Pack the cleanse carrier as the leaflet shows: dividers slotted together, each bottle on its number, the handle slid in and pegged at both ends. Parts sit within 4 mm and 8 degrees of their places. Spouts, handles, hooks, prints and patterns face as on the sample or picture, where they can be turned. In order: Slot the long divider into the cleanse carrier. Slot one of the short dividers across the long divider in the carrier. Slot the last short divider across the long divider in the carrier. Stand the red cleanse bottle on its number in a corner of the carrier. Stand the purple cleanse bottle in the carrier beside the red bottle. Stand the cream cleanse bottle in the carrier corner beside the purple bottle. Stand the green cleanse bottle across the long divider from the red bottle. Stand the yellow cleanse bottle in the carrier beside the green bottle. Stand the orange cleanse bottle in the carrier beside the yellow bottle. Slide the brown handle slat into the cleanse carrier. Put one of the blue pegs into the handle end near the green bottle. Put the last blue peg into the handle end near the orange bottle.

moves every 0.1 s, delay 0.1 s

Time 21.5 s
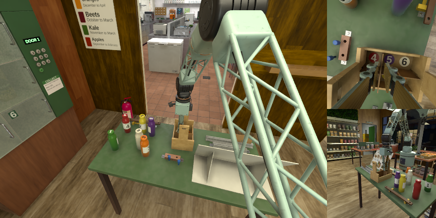C535 R529671436500600500516500599016e539504353

R543483498
R552493497499501500500
R555501497
R556505496500501499500
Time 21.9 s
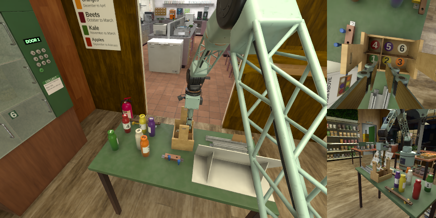C535 R545662436499600500517500599026e549498349

R556506496500501499500
R556506497500501499500
R556505497500501499500
R556505497500501499500
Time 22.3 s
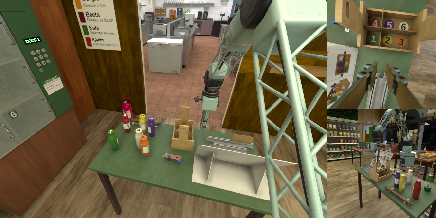C535 R569664434499600500518500598026e564498349

R556505497500501498500
R555505497500501498500
R555504497
R556505496500501499500
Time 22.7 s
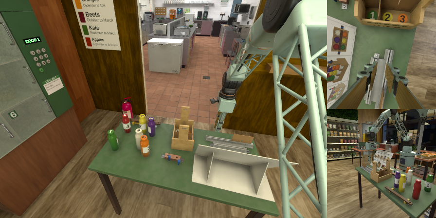C535 R593666433499600500520500598026e578500349

R555506496
R554505497500501498500
R548505498500501498500
R540504498
